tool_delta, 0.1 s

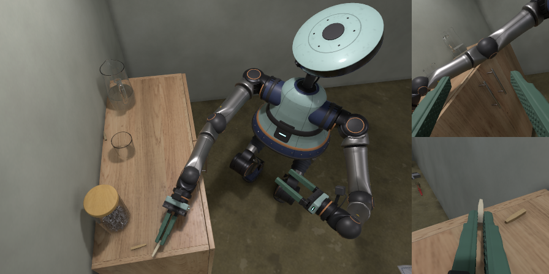R -138 887 233, -40 30 -87, -91 -1 42, 7. L 280 787 414, -65 7 76, 71 40 58, 80. Camera 917, 1 80 59, 100 -1 0

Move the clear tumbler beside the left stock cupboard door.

R494508503483499506493 L500500500
